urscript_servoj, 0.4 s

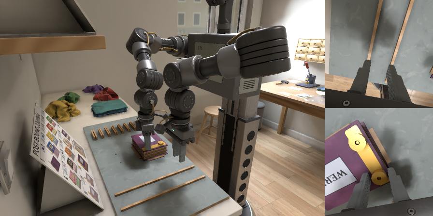R joints 102 -16 -126 80 -53 17 -155, 489 65 899, 0 -1 -100, 28 96 -1, 32. L joints 104 38 -115 119 -71 2 -11, 456 265 952, 0 0 -100, 0 -100 0, 29. Torso joints 766. Base. Camera 790 785 1371, -43 -83 -36, -88 47 -1
servoj([1.7749, -0.2824, -2.1933, 1.3996, -0.9310, 0.3013, -2.7119]) # right
rq_move(182) # right
servoj([1.8089, 0.6705, -1.9985, 2.0785, -1.2394, 0.0314, -0.1968]) # left
rq_move(188) # left
set_torso([0.766])
set_base([0.000, 0.000, 0.0000])

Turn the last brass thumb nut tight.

servoj([1.7743, -0.2829, -2.1941, 1.3980, -0.9306, 0.3021, -2.7140]) # right
rq_move(255) # right
set_base([0.000, 0.000, -0.0002])
